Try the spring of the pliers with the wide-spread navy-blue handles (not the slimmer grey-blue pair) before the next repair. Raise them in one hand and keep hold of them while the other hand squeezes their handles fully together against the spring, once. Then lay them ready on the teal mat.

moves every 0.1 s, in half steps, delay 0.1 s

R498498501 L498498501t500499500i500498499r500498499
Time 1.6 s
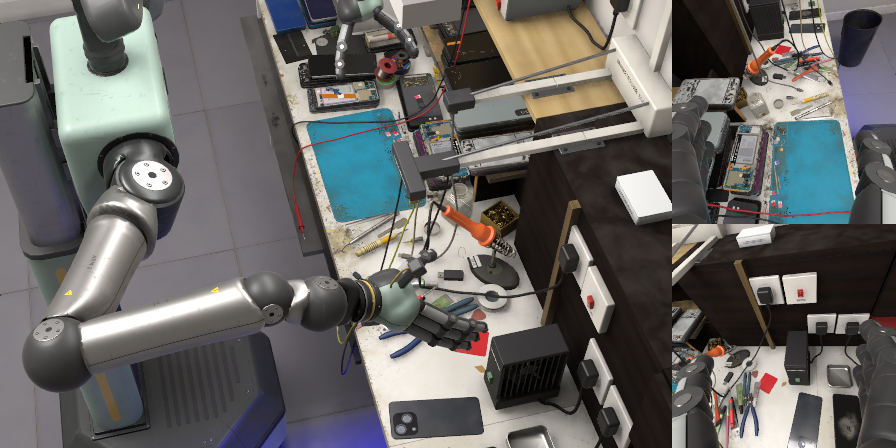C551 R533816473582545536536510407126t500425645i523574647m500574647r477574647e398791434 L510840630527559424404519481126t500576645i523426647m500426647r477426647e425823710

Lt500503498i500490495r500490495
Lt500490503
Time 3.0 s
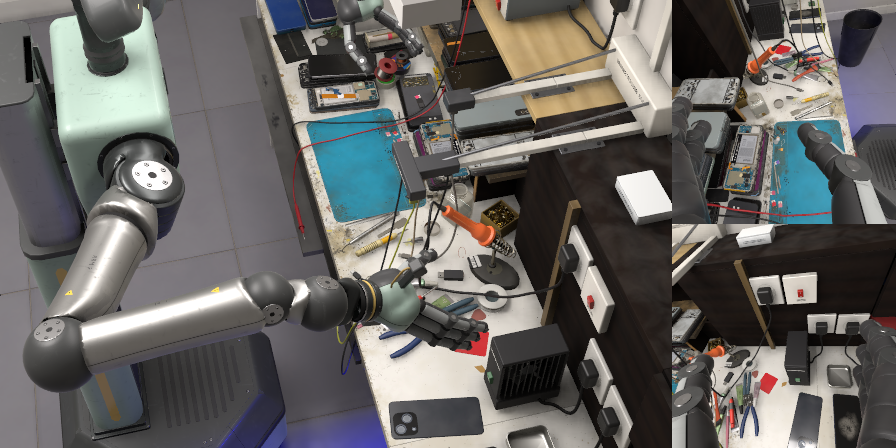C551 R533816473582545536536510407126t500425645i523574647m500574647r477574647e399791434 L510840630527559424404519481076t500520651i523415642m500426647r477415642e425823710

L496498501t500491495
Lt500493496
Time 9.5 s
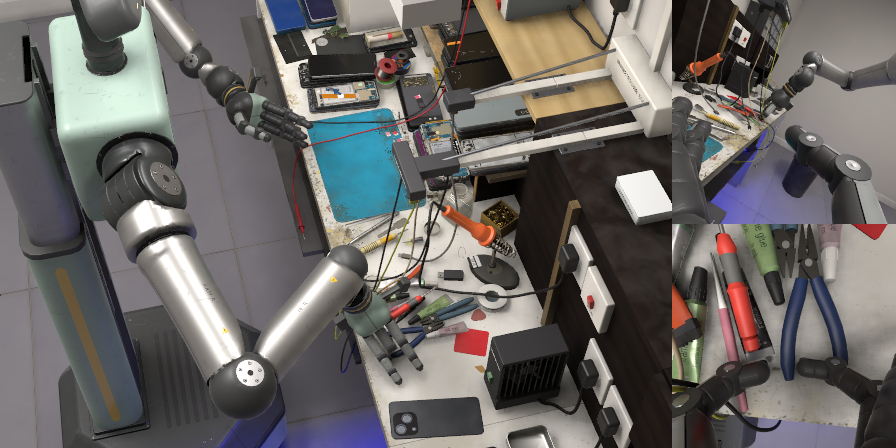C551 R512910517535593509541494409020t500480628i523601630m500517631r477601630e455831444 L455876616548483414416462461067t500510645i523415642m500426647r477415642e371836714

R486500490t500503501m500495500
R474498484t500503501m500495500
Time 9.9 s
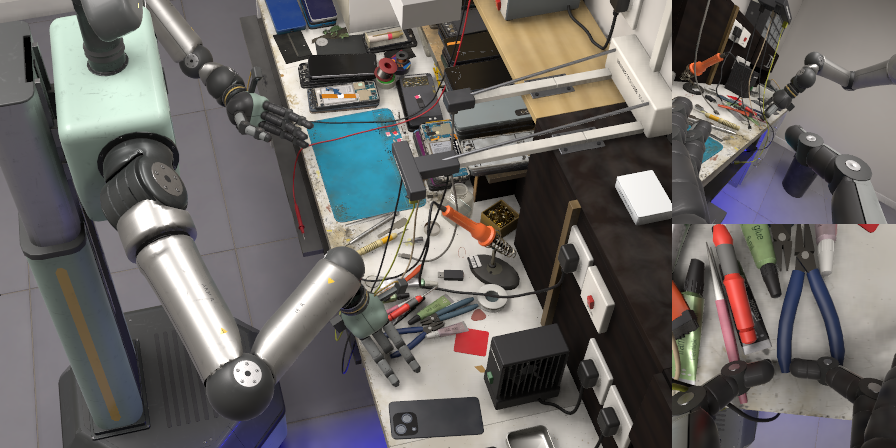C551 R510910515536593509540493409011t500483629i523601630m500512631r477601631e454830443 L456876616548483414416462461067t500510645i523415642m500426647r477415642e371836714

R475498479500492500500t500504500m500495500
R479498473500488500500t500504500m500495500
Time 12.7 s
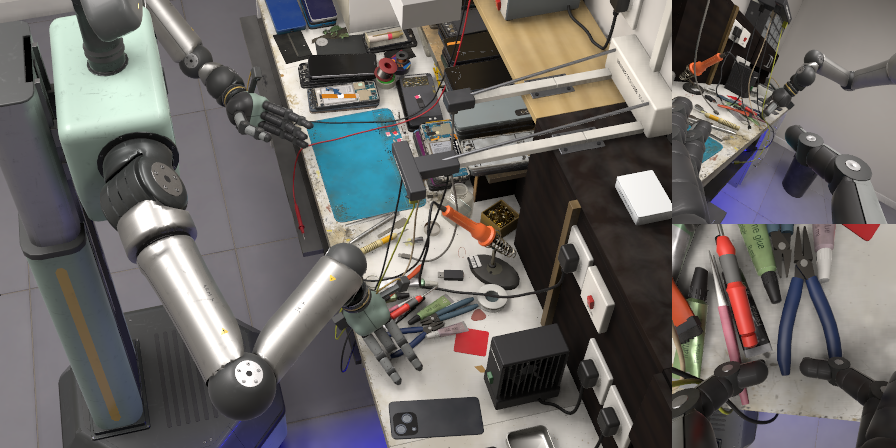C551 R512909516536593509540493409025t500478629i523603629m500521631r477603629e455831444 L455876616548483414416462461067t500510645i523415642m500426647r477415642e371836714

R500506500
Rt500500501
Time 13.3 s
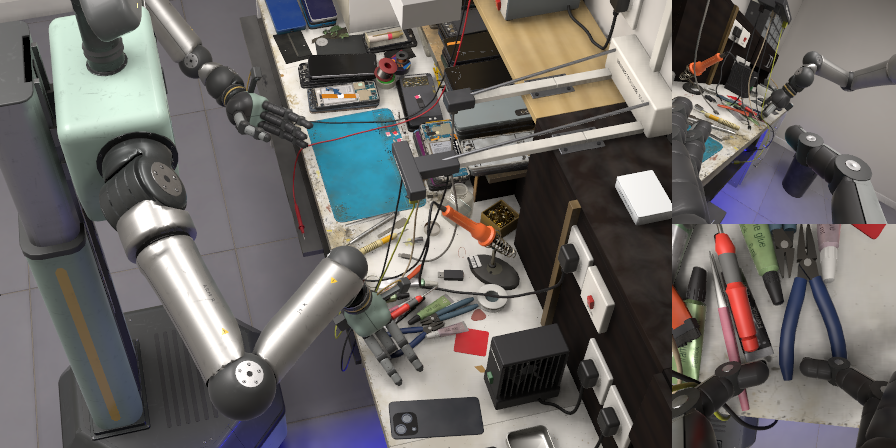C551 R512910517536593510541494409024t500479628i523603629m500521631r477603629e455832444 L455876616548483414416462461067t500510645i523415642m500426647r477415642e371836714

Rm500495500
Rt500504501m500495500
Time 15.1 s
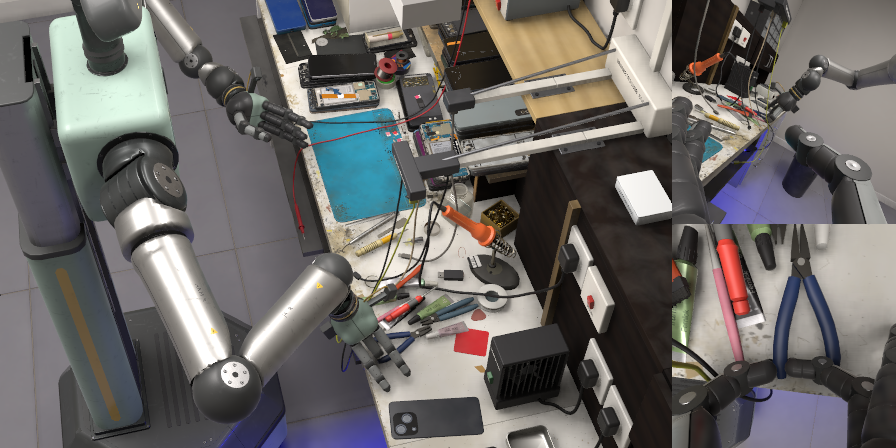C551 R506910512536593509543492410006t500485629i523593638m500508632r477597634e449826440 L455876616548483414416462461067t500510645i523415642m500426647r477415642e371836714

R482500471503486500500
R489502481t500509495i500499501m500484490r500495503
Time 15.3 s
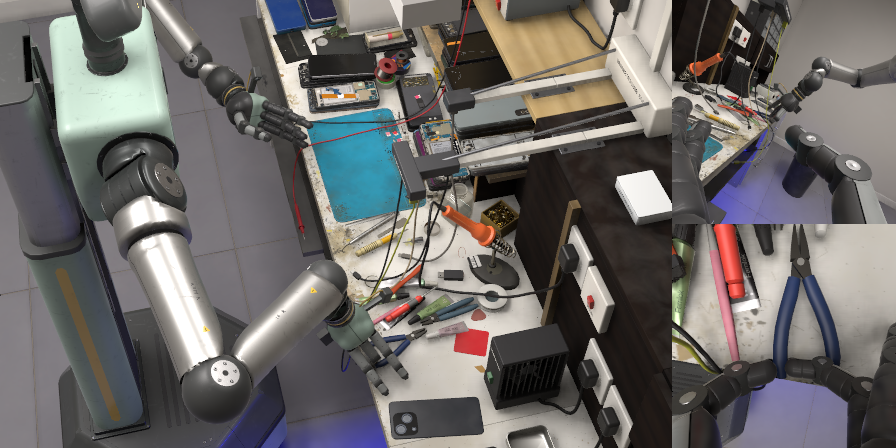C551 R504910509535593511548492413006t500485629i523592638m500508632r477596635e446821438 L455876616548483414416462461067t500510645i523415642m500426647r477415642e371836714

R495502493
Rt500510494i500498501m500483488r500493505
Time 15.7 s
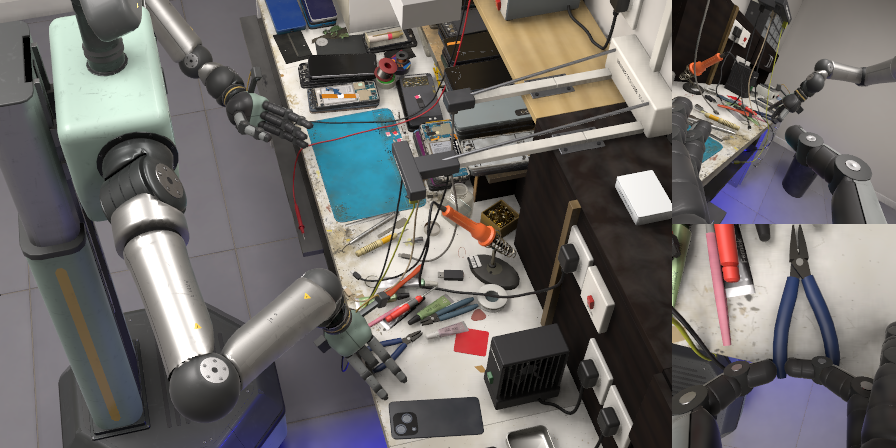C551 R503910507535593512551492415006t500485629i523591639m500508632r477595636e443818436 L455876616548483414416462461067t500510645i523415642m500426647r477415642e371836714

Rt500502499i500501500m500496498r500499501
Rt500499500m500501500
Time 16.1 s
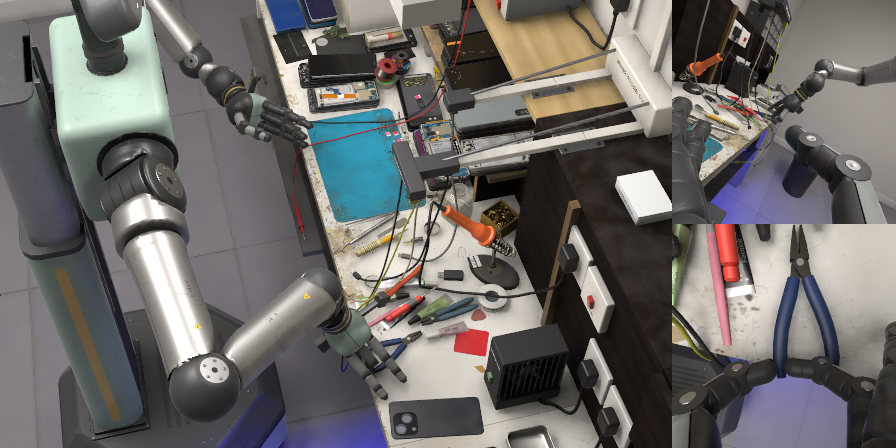C551 R503910507535593512551492415006t500484629i523591639m500508632r477595635e443818436 L455876616548483414416462461067t500510645i523415642m500426647r477415642e371836714

Rr500496503
Rt500496500m500504500r500497502
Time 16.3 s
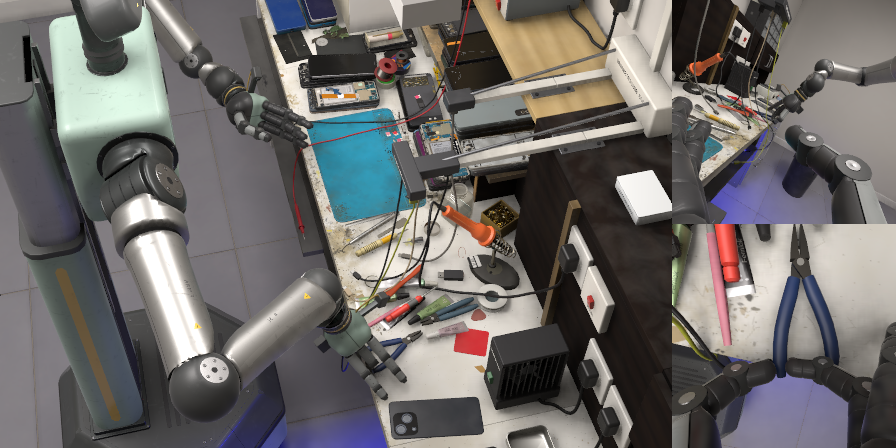C551 R503910507535593512551492414007t500484629i523591639m500509632r477595635e443818436 L455876616548483414416462461067t500510645i523415642m500426647r477415642e371836714

Rt500494500i500505496m500509500r500502498
Rt500495500i500505496m500508499r500504496
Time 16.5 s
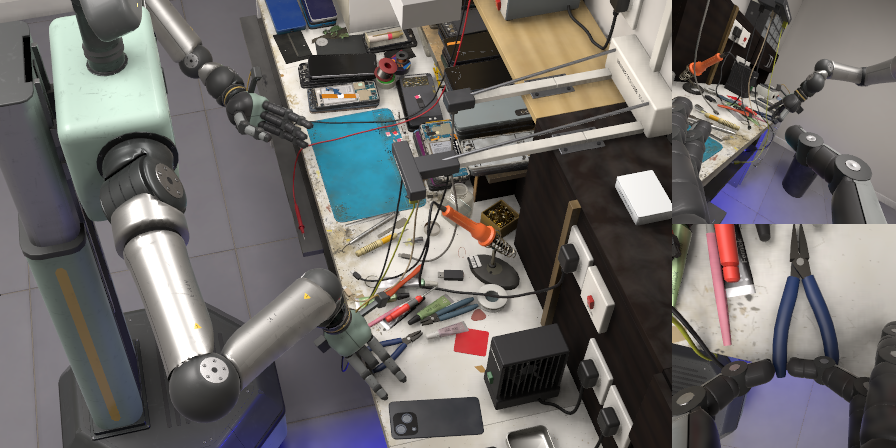C551 R503910507535593512551492414010t500483629i523589640m500511632r477595636e443818436 L455876616548483414416462461067t500510645i523415642m500426647r477415642e371836714

Rt500498500i500510492r500507494
Rt500501500i500511492m500502499r500506494
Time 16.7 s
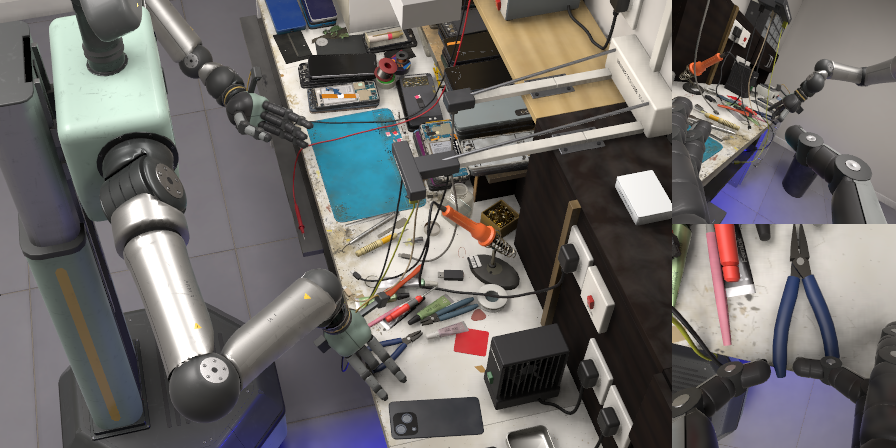C551 R503910507535593512551492414019t500479629i523590639m500516632r477597634e443818436 L455876616548483414416462461067t500510645i523415642m500426647r477415642e371836714

Ri500508494r500505495
R500498503500502500500r500502499
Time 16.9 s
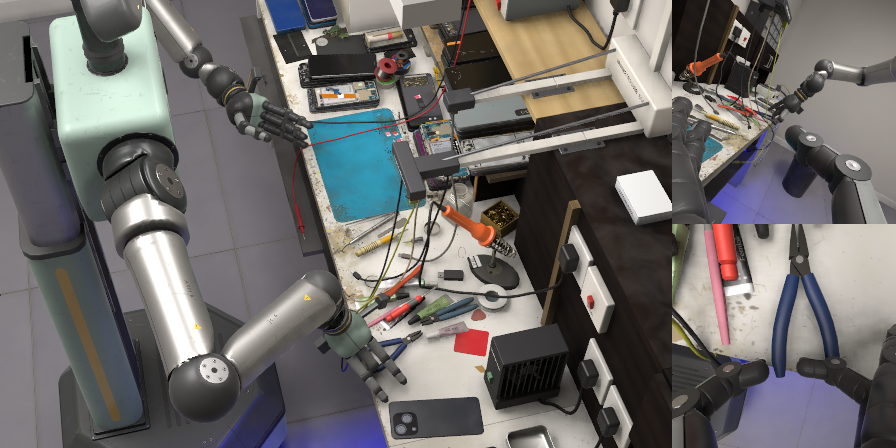C551 R503910507534593513551493414022t500479629i523595635m500518631r477601630e443818436 L455876616548483414416462461067t500510645i523415642m500426647r477415642e371836714

R510496510500510503500i500504496
R521494519500520503500
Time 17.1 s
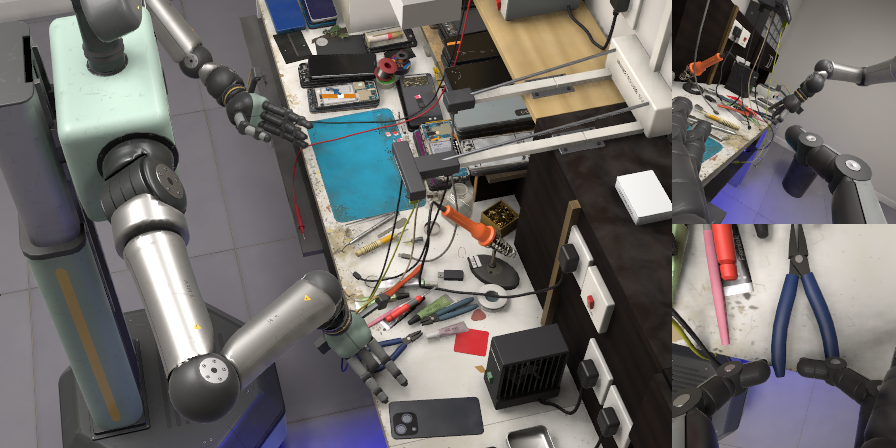C551 R503910507534593513551493414021t500480629i523599632m500518631r477604628e443818436 L455876616548483414416462461067t500510645i523415642m500426647r477415642e371836714

R528494519498524501500i500503497
R529496516497524502500i500502498r500499501
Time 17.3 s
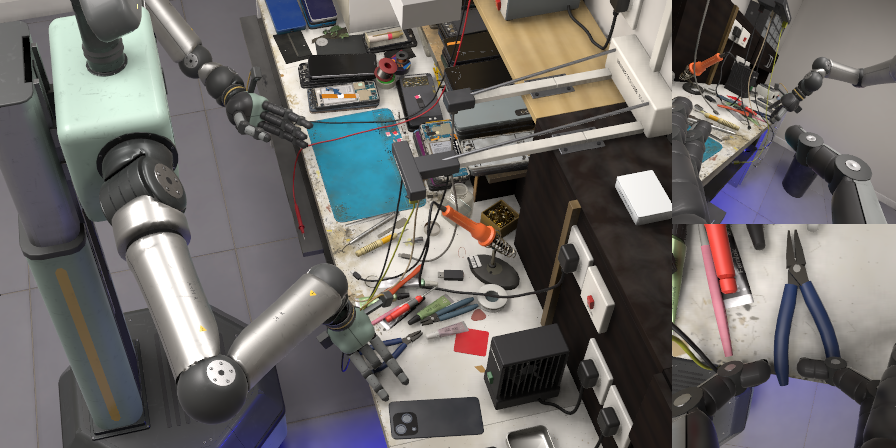C551 R506909509534594509542494410020t500480629i523599633m500518631r477603628e449825440 L455876616548483414416462461067t500510645i523415642m500426647r477415642e371836714

R531498512498524501500
R528498512498520501500
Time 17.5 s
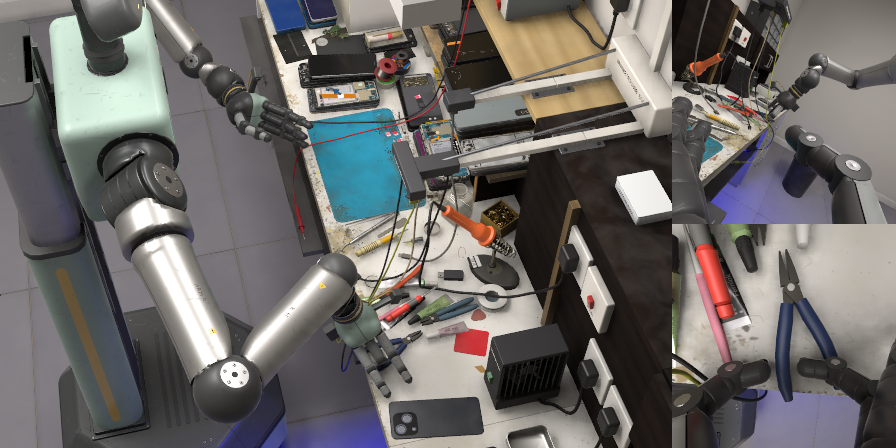C551 R508909510534594506536493407021t500480629i523599633m500518631r477603629e451828441 L455876616548483414416462461067t500510645i523415642m500426647r477415642e371836714

R516498506498512501500
R504498502i500502498
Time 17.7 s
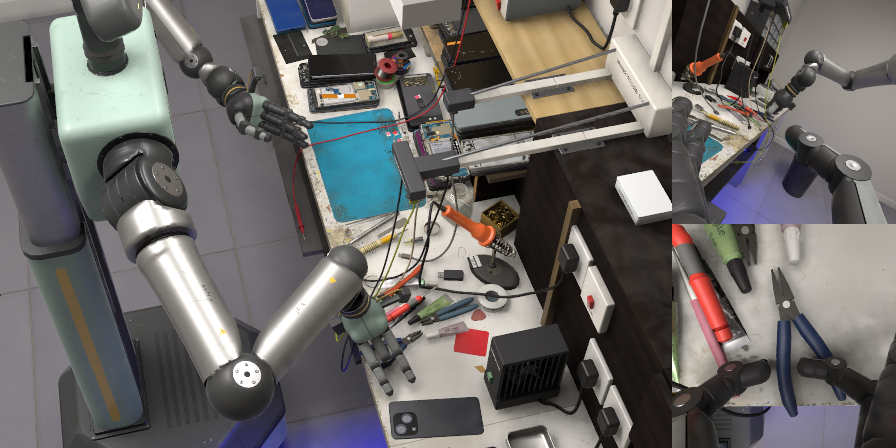C551 R512909512534594504529493404021t500480629i523598633m500518631r477603629e455831444 L455876616548483414416462461067t500510645i523415642m500426647r477415642e371836714

hold
Ri500505495
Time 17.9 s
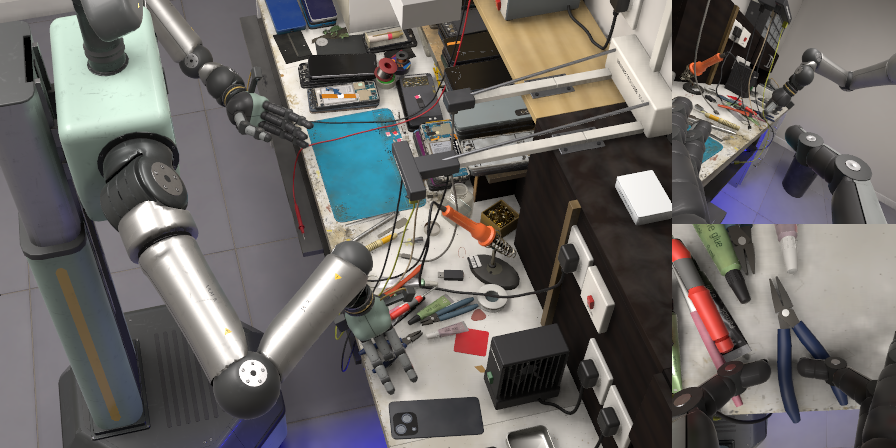C551 R512909512534594503527493404021t500480629i523597634m500518631r477603629e456832445 L455876616548483414416462461067t500510645i523415642m500426647r477415642e371836714

hold
hold
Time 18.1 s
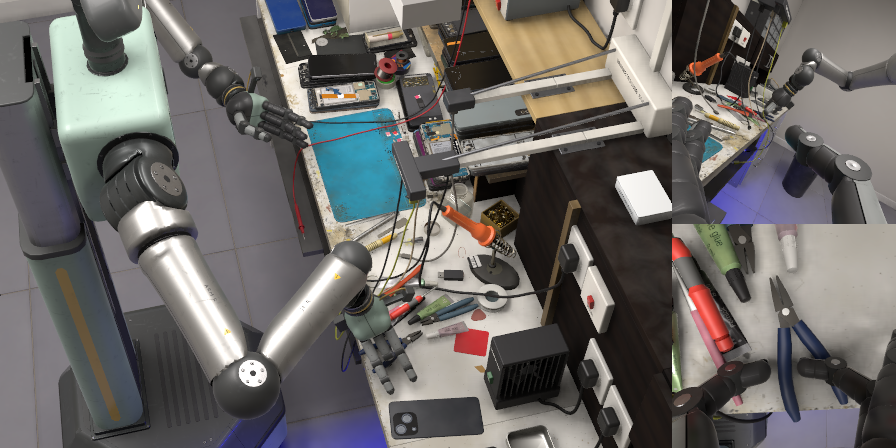C551 R512909512534594503527493404021t500480629i523597634m500518631r477603629e456832445 L455876616548483414416462461067t500510645i523415642m500426647r477415642e371836714

R499506498
R499512498
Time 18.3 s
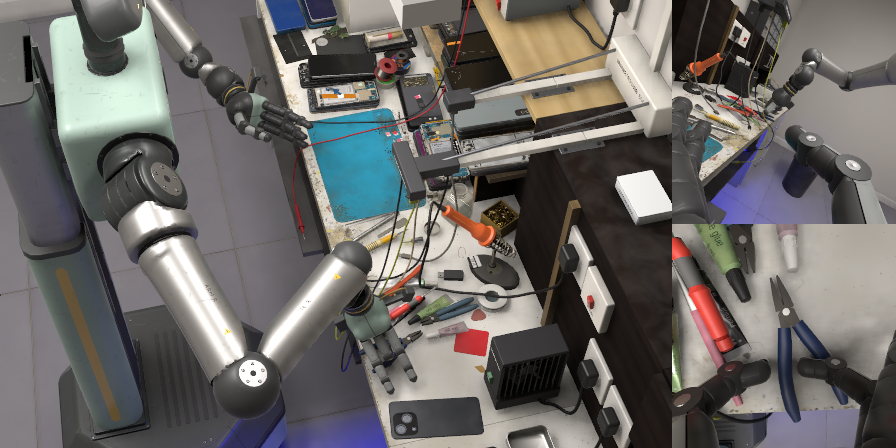C551 R512909512534594503527493404021t500480629i523598633m500518631r477603629e456832445 L455876616548483414416462461067t500510645i523415642m500426647r477415642e371836714

hold
R498506497
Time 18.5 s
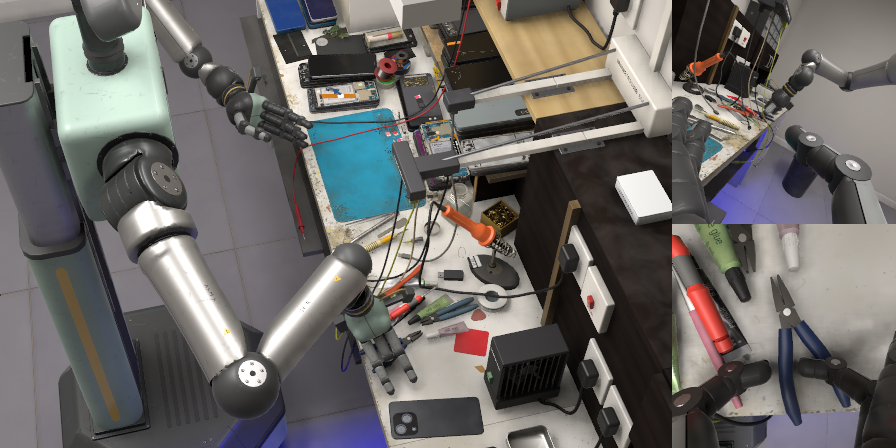C551 R512910512534594503527493404020t500481628i523598633m500518631r477603629e456832445 L455876616548483414416462461067t500510645i523415642m500426647r477415642e371836714

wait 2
R498506494t500499502
R498504494
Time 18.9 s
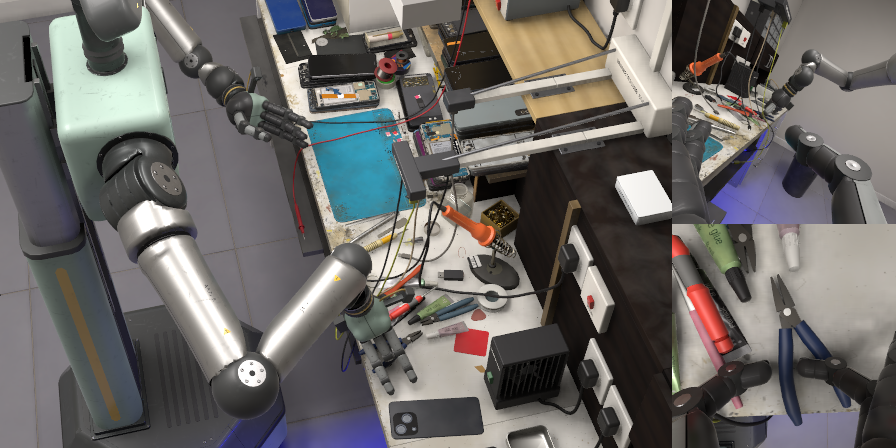C551 R512910512534594503527493404020t500481628i523598633m500518630r477603629e456832445 L455876616548483414416462461067t500510645i523415642m500426647r477415642e371836714

hold
hold
Rt500501501m500498500
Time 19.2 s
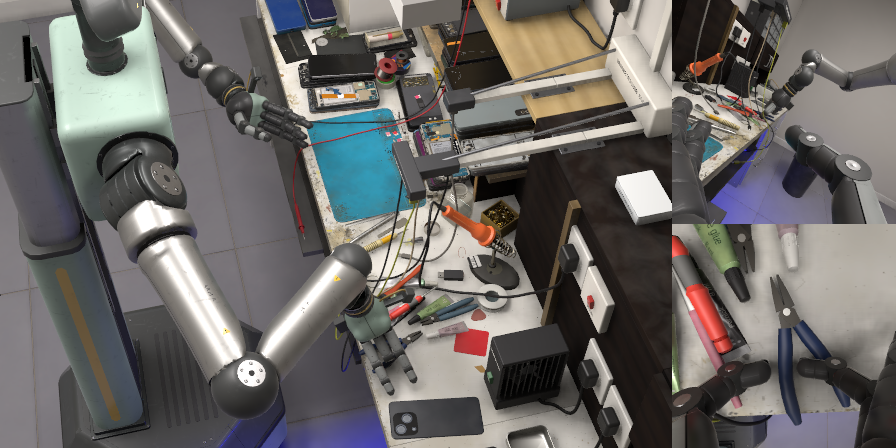C551 R512910512534594503527493404020t500480628i523598633m500518630r477603629e456832445 L455876616548483414416462461067t500510645i523415642m500426647r477415642e371836714

Rt500504501m500495500
R498506494
Rt500504500m500495500
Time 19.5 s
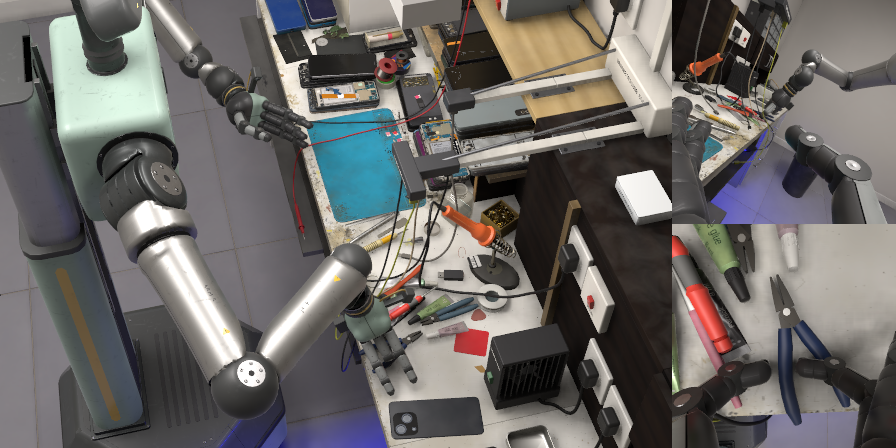C551 R512910512534594503527493404018t500481628i523598633m500516630r477603629e456832445 L455876616548483414416462461067t500510645i523415642m500426647r477415642e371836714

Rt500503501m500495500
Rt500503501m500495500
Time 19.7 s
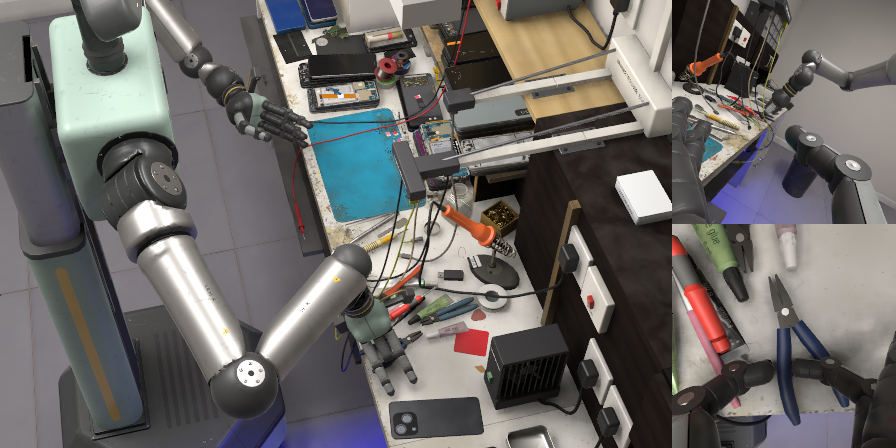C551 R512910512534594503527493404013t500483628i523598633m500514631r477603629e456832445 L455876616548483414416462461067t500510645i523415642m500426647r477415642e371836714

Rt500503501m500495500
Rt500499500m500495500
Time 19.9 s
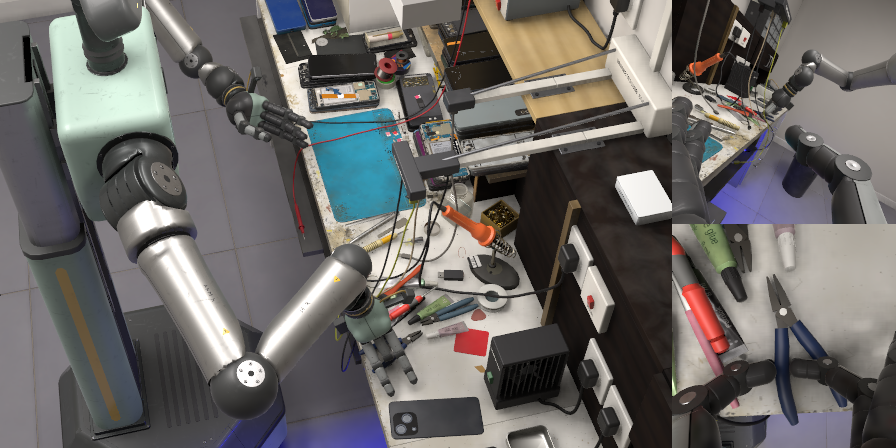C551 R512910511534594503527493404009t500485629i523598633m500512631r477603629e456832445 L455876616548483414416462461067t500510645i523415642m500426647r477415642e371836714

Rt500499500m500499500
Rt500503498i500504497m500495496r500498501
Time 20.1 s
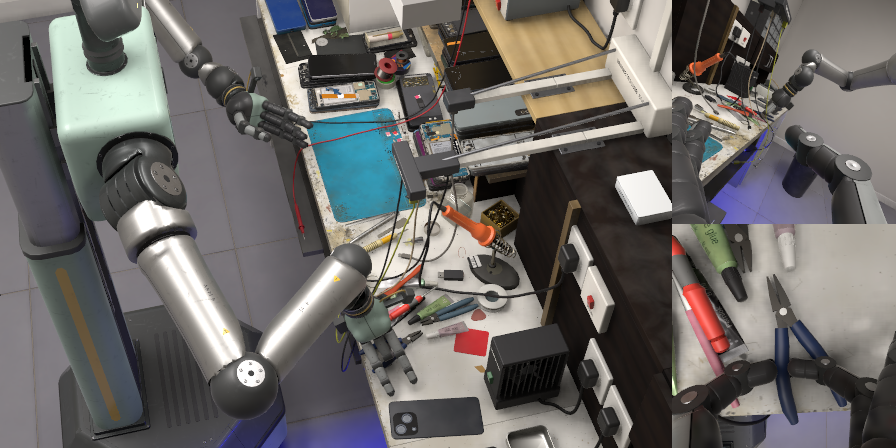C551 R512910511534594502527493404008t500485629i523598633m500510631r477603629e456832445 L455876616548483414416462461067t500510645i523415642m500426647r477415642e371836714

Ri500503498m500495497r500497502
Ri500501499r500496503
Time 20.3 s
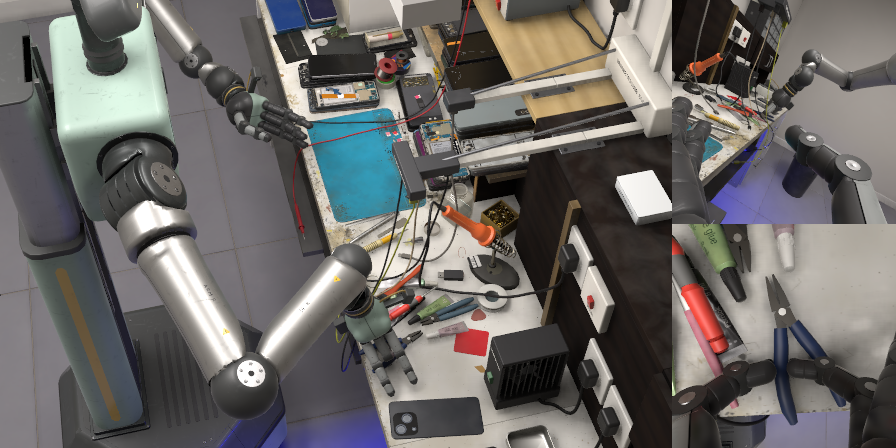C551 R512910511534594502527493404007t500485628i523598633m500510630r477602630e456832445 L455876616548483414416462461067t500510645i523415642m500426647r477415642e371836714

Rr500497503
hold
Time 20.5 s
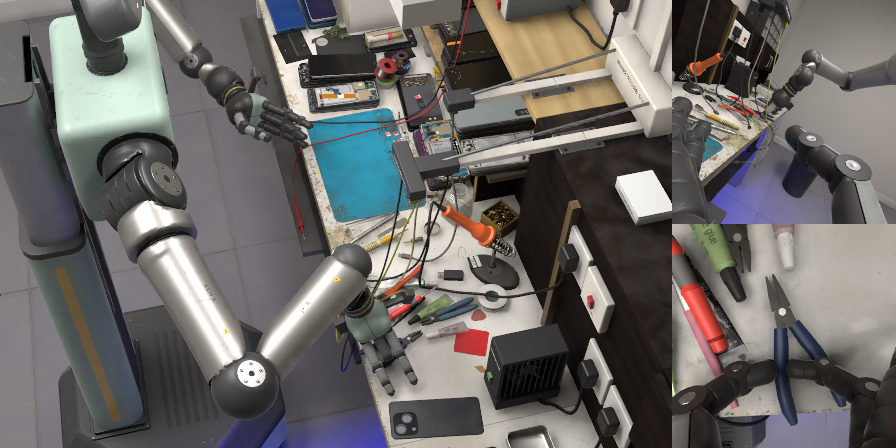C551 R512910511534594502527492404007t500485628i523599632m500510630r477600631e456832445 L455876616548483414416462461067t500510645i523415642m500426647r477415642e371836714

hold
Rr500497502
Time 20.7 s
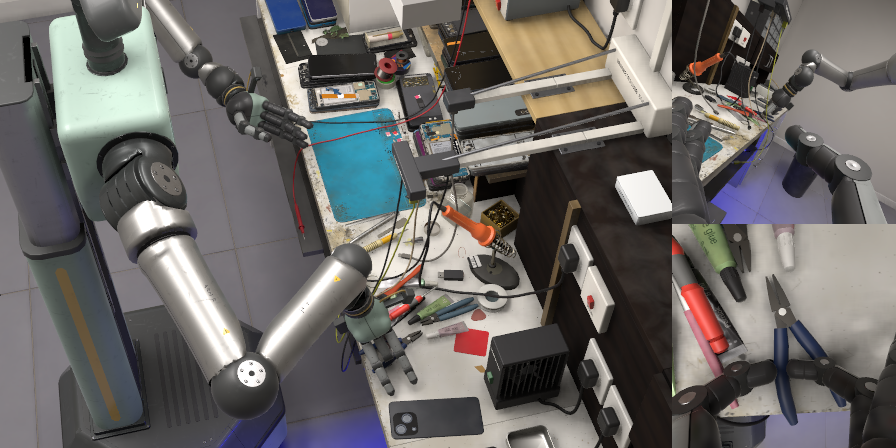C551 R512910511534594502527492404007t500485628i523597634m500510630r477599633e456832445 L455876616548483414416462461067t500510645i523415642m500426647r477415642e371836714

Ri500502498r500498501
hold
R497504500
R497500500
R497492500
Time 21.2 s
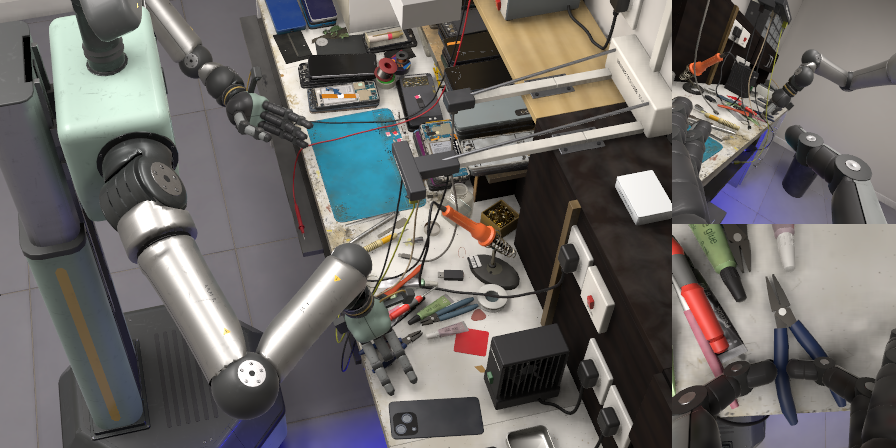C551 R512910511534594502527492404007t500485628i523595635m500510630r477598633e456832445 L455876616548483414416462461067t500510645i523415642m500426647r477415642e371836714

R497486500
R500480500t500504499i500503497m500494497r500498502
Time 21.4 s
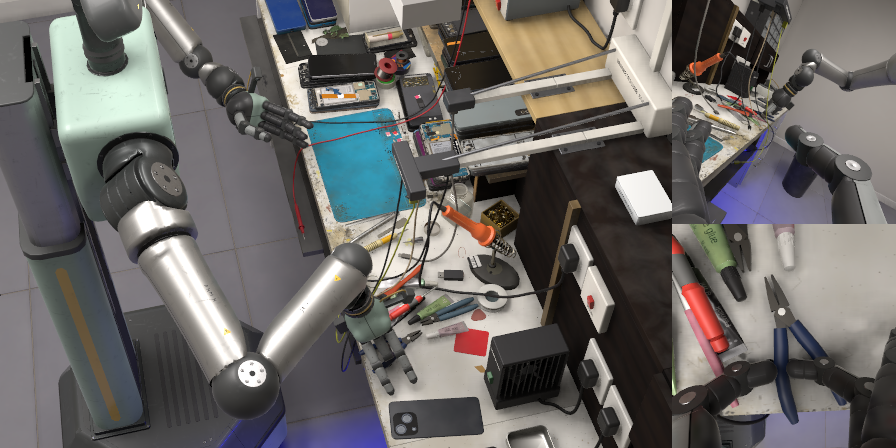C551 R512910511534594502527493404007t500485628i523595635m500510630r477597633e456832445 L455876616548483414416462461067t500510645i523415642m500426647r477415642e371836714

R500476500i500502499m500493496r500497503
R499470498t500505498i500501499m500492496r500495504e506480498
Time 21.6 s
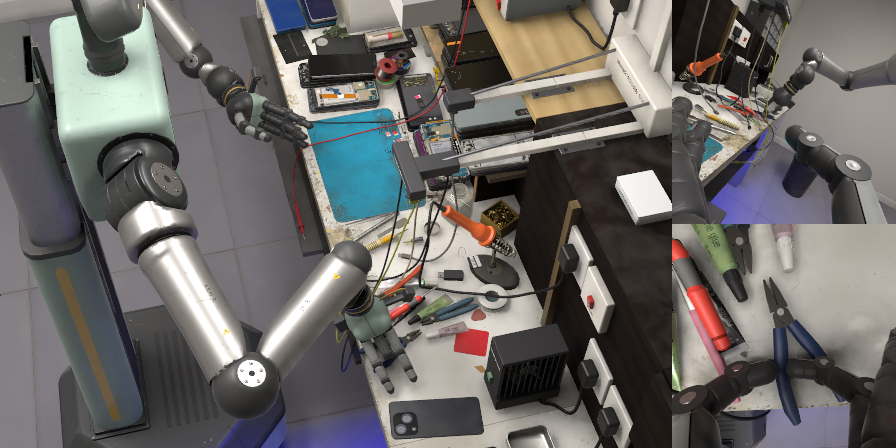C551 R512908511534594503527493404006t500485628i523595636m500510631r477597634e456831445 L455876616548483414416462461067t500510645i523415642m500426647r477415642e371836714

R496466498t500506497i500499500m500491495r500494504e507472495
R495468493i500498501m500490494e503470493
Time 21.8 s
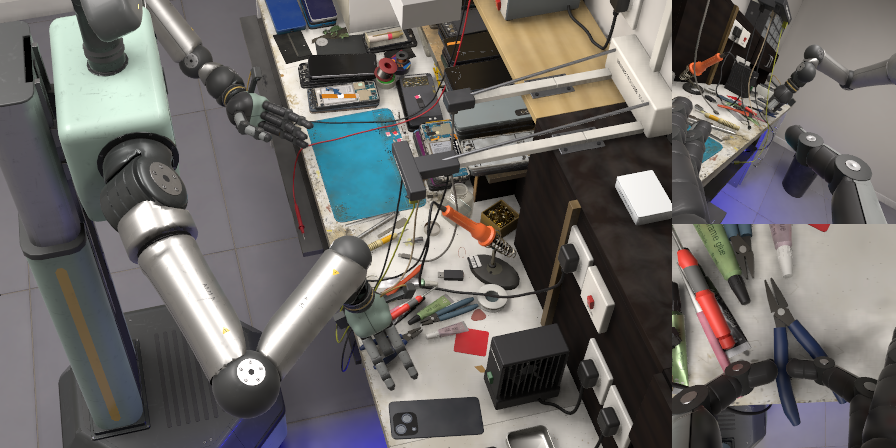C551 R512904511534594503527493404006t500486629i523595635m500510631r477593637e457828444 L455876616548483414416462461067t500510645i523415642m500426647r477415642e371836714

R497480495t500507497i500495503m500489494r500496503
Rt500507496i500494504m500488493r500497502
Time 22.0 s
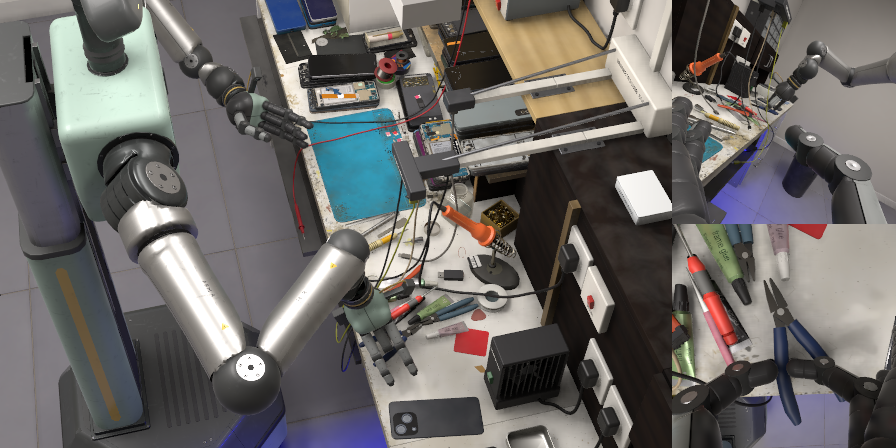C551 R512901510534594503527493404006t500486629i523594636m500510631r477591638e457826444 L455876616548483414416462461067t500510645i523415642m500426647r477415642e371836714

Rt500508496m500487492
Rm500486491r500499500
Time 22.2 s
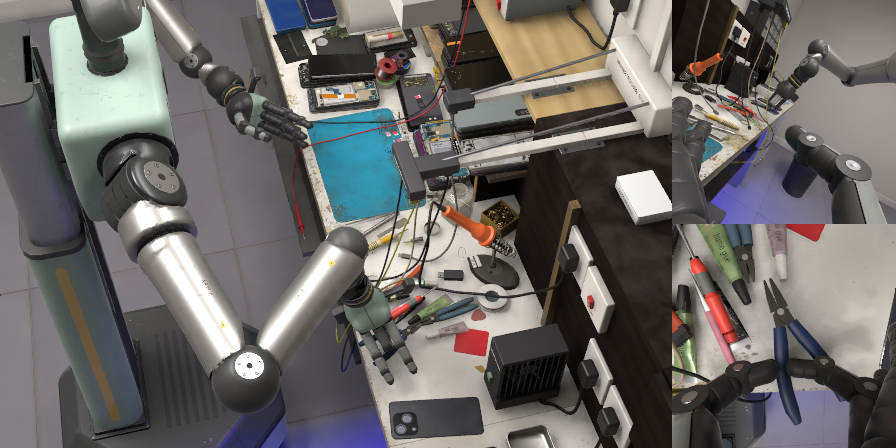C551 R512901510534594503527493404006t500486629i523591638m500510631r477589640e457825444 L455876616548483414416462461067t500510645i523415642m500426647r477415642e371836714

R497498500i500507495r500507495
Ri500514489r500514489
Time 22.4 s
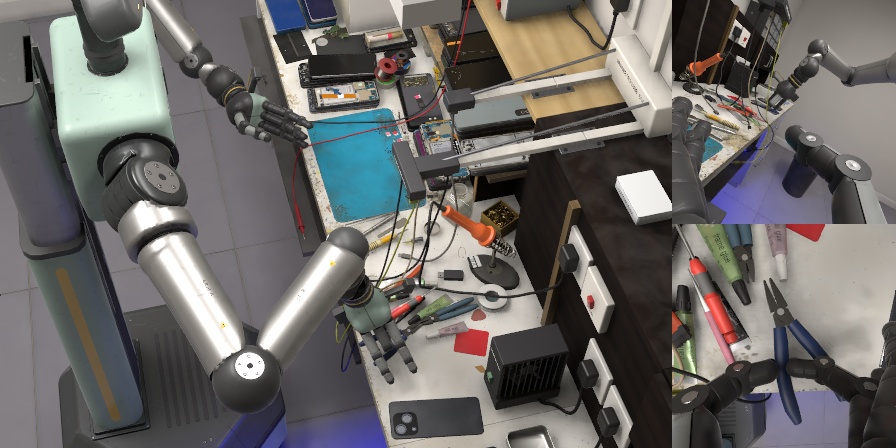C551 R512901510534594503527493404006t500486629i523588640m500510631r477588640e457826444 L455876616548483414416462461067t500510645i523415642m500426647r477415642e371836714

Rt500509495i500514489r500514489
hold
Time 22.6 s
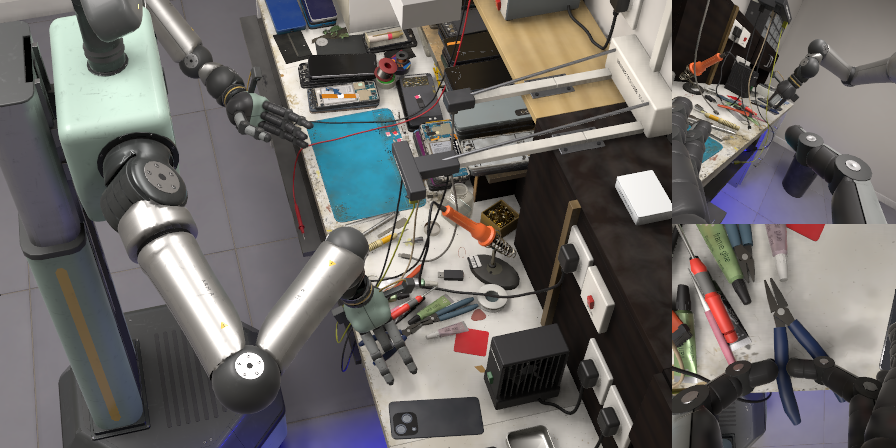C551 R512901510534594503527493404006t500486629i523595635m500510631r477594636e457825444 L455876616548483414416462461067t500510645i523415642m500426647r477415642e371836714

hold
hold
